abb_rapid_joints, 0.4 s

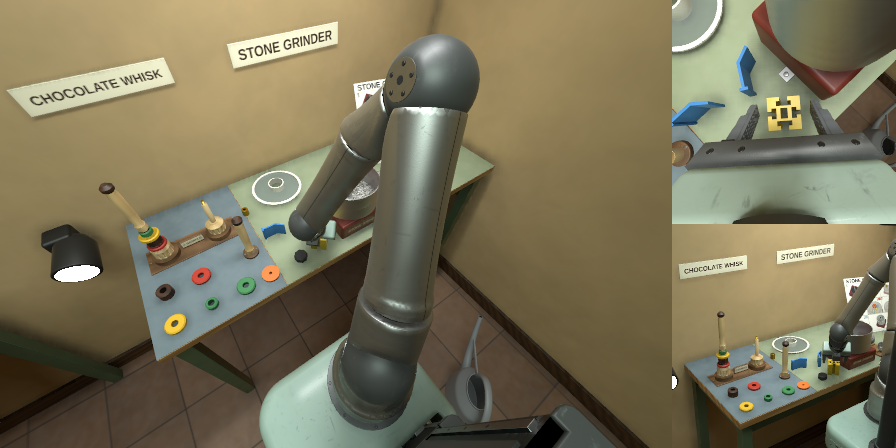R joints 52 30 48 144 -115 40 -43, 429 -120 58, 41 -35 -84, -64 -77 0, 74. Torso joints 494. Camera -4 108 699, 52 -35 -78, -55 -83 0
MoveAbsJ [51.7,30.1,48.0,144.2,-115.1,40.0,-43.4], vmax, fine, tool0;
g_MoveTo 73.8;
Set_torso [493.7];

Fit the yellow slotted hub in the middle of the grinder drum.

MoveAbsJ [50.6,34.3,46.6,144.1,-119.3,43.2,-40.4], vmax, fine, tool0;
